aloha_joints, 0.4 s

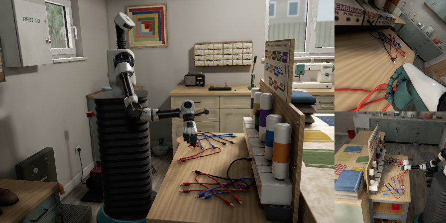R joints 6 31 86 -7 -92 89, 384 -536 71, 1 -1 -100, -5 -100 1, 0, tips 18 36 107, 19 51 108, 7 45 63, -10 43 56, -22 42 51. Torso joints 425. Base. Camera 158 -1949 593, 6 97 -22, 100 -7 -4
[0.111, 0.542, 1.509, -0.116, -1.612, 1.562, 0.00, 0.018, 0.036, 0.107, 0.019, 0.051, 0.108, 0.007, 0.045, 0.063, -0.010, 0.043, 0.056, -0.022, 0.042, 0.051, 0.425, 0.000, 0.000, 0.000]

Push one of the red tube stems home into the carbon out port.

[0.159, 0.504, 1.264, -0.154, -1.436, 1.586, 0.01, 0.022, 0.064, 0.085, 0.026, 0.025, 0.083, 0.007, 0.045, 0.063, -0.010, 0.042, 0.056, -0.022, 0.041, 0.051, 0.425, 0.000, 0.000, 0.000]
